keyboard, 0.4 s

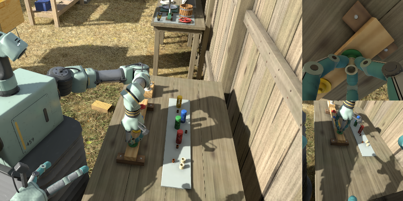R -203 597 424, 49 35 80, 82 11 -56, 142, tips 0 -82 147, 71 41 147, -71 41 147. L -46 801 791, 0 100 0, -37 0 -93, 11, tips 0 12 146, 13 -8 146, -12 -8 146. Base. Camera 877, 2 59 80, 100 -4 0

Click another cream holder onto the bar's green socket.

R> d1 L> d1 r13 x1
